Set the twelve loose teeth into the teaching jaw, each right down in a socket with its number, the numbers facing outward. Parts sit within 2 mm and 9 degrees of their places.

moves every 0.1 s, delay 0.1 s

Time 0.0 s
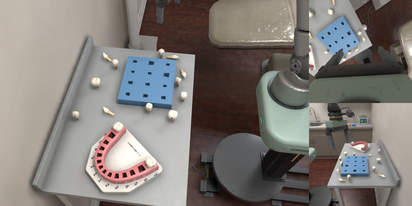C555 R516659466497599511554492583110e606586454

hold
B505500500
B516500500
B525500500
B524500500
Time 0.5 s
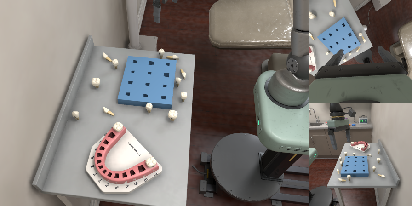C555 R510659467497599511555492583110e600585455

B513500500
hold
hold
hold
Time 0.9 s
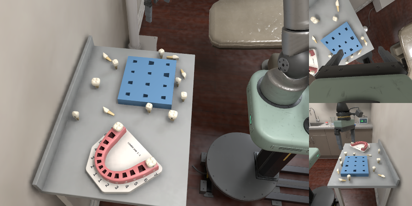C555 R507659468498599511555492583110e597586455

hold
hold
R494506502507497503462
R487513504515492507500
R480520505522487512500
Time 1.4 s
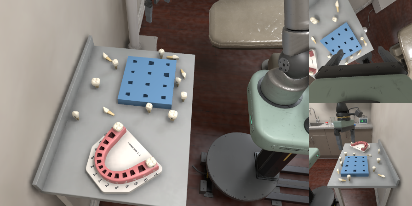C555 R505661469494598518552488585096e597584453

R474525508525482516500
R471527507519478518500
R470527506511476518500
R471528506504476518500
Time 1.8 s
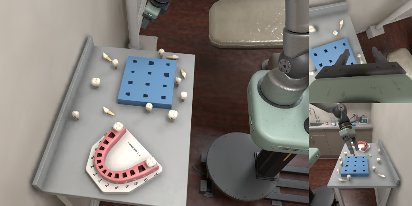C555 R492673472458582540529470591072e596583448

R471529504498476517500e495511522
R472528503492476516500e493518534
R473529503487476515500e495531553
R473529503483476515500e494541560
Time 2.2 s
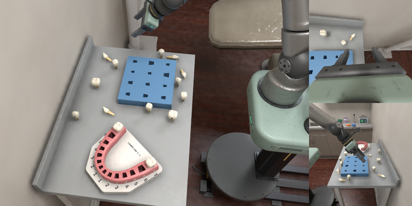C555 R479686473430571511499484599072e593591464

R472528505482476514500e483541544
R471526505484476512500e471541531
R472527504487475510500e466547527
R474529506493474506500
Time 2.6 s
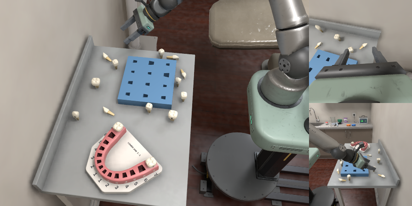C555 R468697475422557472469503595072e581610480

R475529504500473502500
R476528502505474498500
R480526503508478496500
R484521501508484495500
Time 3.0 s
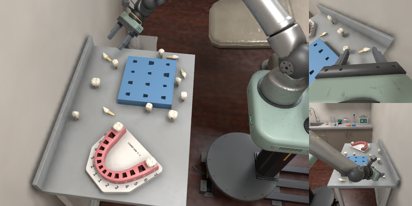C555 R457710477439557445434502575072e562630479

R488516499507490496500
R492510499504495498500
R496505499
hold
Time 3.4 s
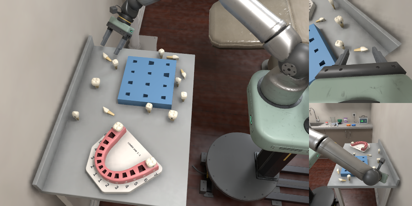C555 R453716476450564442424500565072e555637476

hold
R500500500
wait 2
R498502498
R497505496
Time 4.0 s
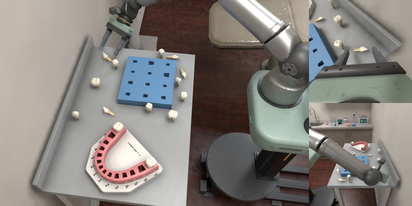C555 R453717476450564442424500565072e554637476

R495509494
R494512493
R494513492
R495510493
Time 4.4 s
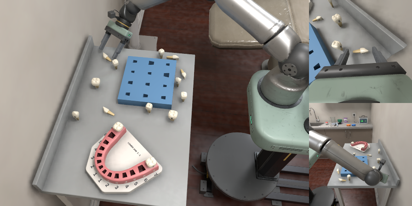C555 R450721473450564442424500565072e552641475

R496508496
R497505498
R499502499
hold
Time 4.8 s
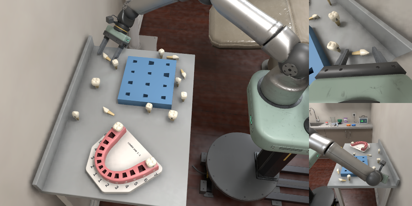C555 R449724472450564442424500565072e551642474

R500500500500500500479
hold
hold
hold
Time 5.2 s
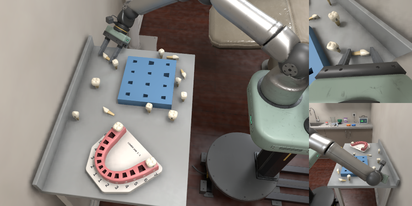C555 R449724472450564442424500565055e551642474

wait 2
R500492500
R500483500
R500473500
R501467499
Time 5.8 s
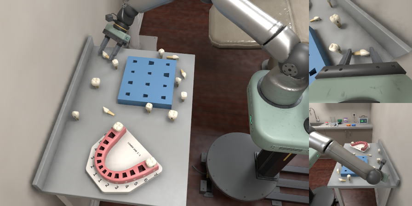C555 R449719472450564442424500566055e552638473

R502466495501502499500
R505471489501505498500
R510481479502510496500
R516491469503516494500
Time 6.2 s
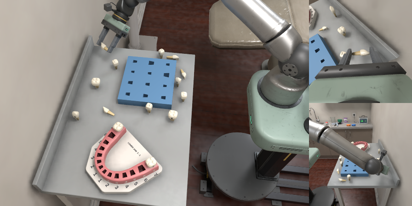C555 R451705466447567448430501572055e556623468

R521497460503520493500
R524501456503523493500
R526504454503525494500
R526504453503525495500
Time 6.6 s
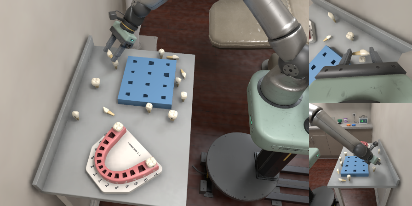C555 R461704447439574471459503591055e565602454

R526504453503525496500
R526505454502525497500e511489496
R527505455502525498500e504497501
R525503455503525500500e495499489
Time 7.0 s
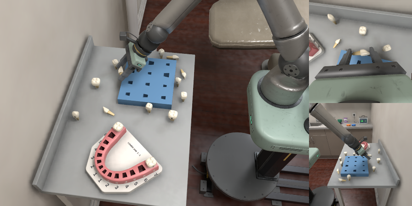C555 R473706426437577497497501600055e569596450

R525503454503526501500
R525503454503526503500
R525503455503525504500
R525503455503525505500
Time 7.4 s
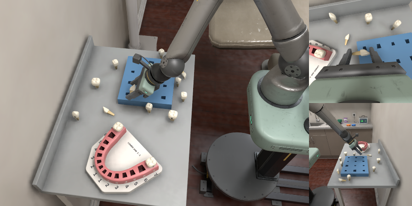C555 R483707408438575522531498595055e562597436

R524503455503524506500
R523504457503523507500e472520456
R519510466502519506500
R514516475502513505500
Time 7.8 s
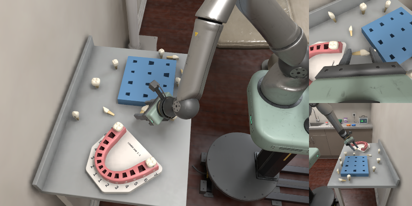C555 R493709388443568546562500578055e550605417

R508522486502507503500
R503526494501503501500
R500524498
R500519500
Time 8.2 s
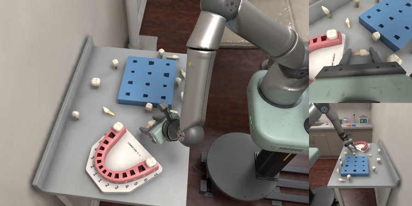C555 R496719383445565553570501571055e543614409

R500512500
R500507500
hold
hold
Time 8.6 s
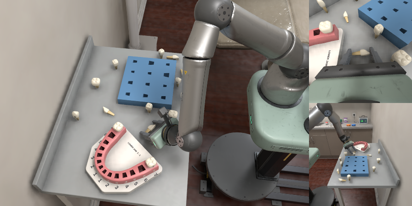C555 R496724383445565553570501572055e541616408

R500501500500501500511
hold
hold
hold
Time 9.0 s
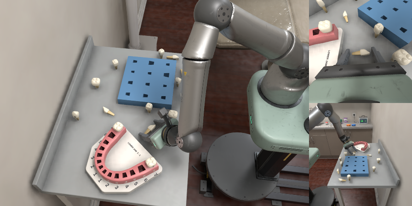C555 R496724383446565553570501571066e541617408

R502492498e502496504
R502485497499499500500
R496481500499498499500
R487481504499496498467
